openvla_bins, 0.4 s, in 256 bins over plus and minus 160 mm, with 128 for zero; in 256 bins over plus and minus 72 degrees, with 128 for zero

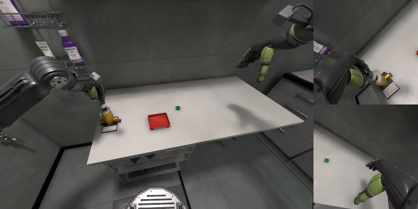R 355 -126 402, 0 73 69, -2 -69 73, 96, tips 15 -12 123, 21 106 124, 4 106 125, -13 107 122, -28 104 102. L -268 -18 493, 0 72 70, 0 70 -72, 9, tips 15 -35 124, 24 -59 125, 6 -59 125, -10 -40 66, -21 -39 59. Camera 493, 0 -73 -69

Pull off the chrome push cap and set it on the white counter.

128 128 127 128 128 128 255 128 128 128 128 128 128 128 128 128 128 128 128 128 128 128 128 131 130 128 128 128 26 128 129 128 128 128 128 128 128 128 128 128 128 128 128 128
